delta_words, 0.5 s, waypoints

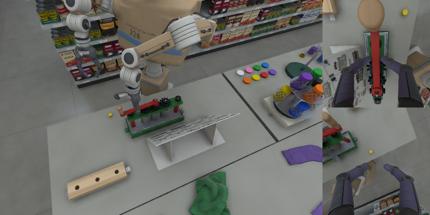R -323 628 591, -3 96 -27, -100 0 9, 36, tips 0 -26 146, 0 26 147. L -106 737 469, -1 100 -2, -40 2 92, 22, tips 0 18 146, 0 -20 146. Base. Camera 944, 3 84 54, 100 -3 0

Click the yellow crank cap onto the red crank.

R right 0 open 1t500500500i500500500 L up 14 tipaway 0 open 19t500513501i500490501 B500500499
